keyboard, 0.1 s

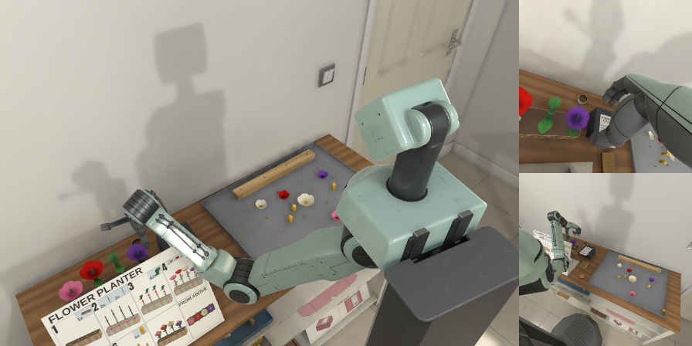R -360 983 821, -2 100 0, -30 -1 95, 78, tips 20 8 149, 31 105 150, 8 104 150, -13 49 80. Base. Camera 1215, -1 67 74, 100 1 0

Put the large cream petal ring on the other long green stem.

> d23 f6 w15 e1
